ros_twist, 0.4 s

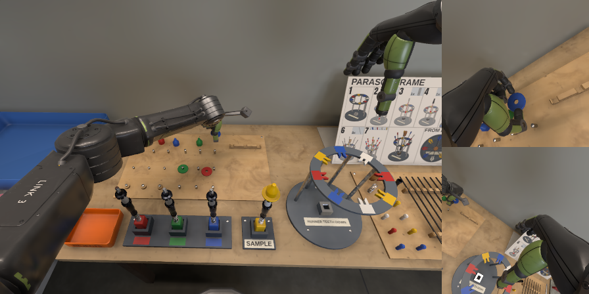R 423 -253 412, 0 0 -100, 100 0 0, 96, tips 15 -12 123, 21 106 124, 4 106 125, -13 107 122, -28 104 102. L 653 18 63, 0 0 -100, -100 -6 -1, 19, tips 17 -22 107, 17 -69 108, 6 -44 68, -10 -40 61, -21 -40 55. Base. Head 0 49. Camera 102 -2 620, 66 0 -75, 0 -100 0

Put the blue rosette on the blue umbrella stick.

right_twist: {linear: {x: 0.000, y: 0.000, z: 0.000}, angular: {x: 0.00, y: 0.00, z: 0.00}}
right_gripper: {position: 0.096}
right_thumb: {thumb_x: 0.000, thumb_y: 0.000, thumb_z: 0.000}
right_index: {index_x: 0.000, index_y: 0.000, index_z: 0.000}
right_middle: {middle_x: 0.000, middle_y: 0.000, middle_z: 0.000}
right_ring: {ring_x: 0.000, ring_y: 0.000, ring_z: 0.000}
right_little: {little_x: 0.000, little_y: 0.000, little_z: 0.000}
left_twist: {linear: {x: -0.130, y: -0.003, z: 0.169}, angular: {x: 0.01, y: -0.01, z: -0.62}}
left_gripper: {position: 0.004}
left_thumb: {thumb_x: 0.000, thumb_y: -0.004, thumb_z: -0.001}
left_index: {index_x: 0.000, index_y: 0.003, index_z: -0.003}
left_middle: {middle_x: 0.000, middle_y: 0.000, middle_z: -0.010}
left_ring: {ring_x: 0.000, ring_y: -0.002, ring_z: -0.007}
left_little: {little_x: 0.000, little_y: 0.000, little_z: -0.007}
cmd_vel: {linear: {x: 0.000, y: 0.000}, angular: {z: 0.000}}
head: {pan: 0.00, tilt: 0.00}
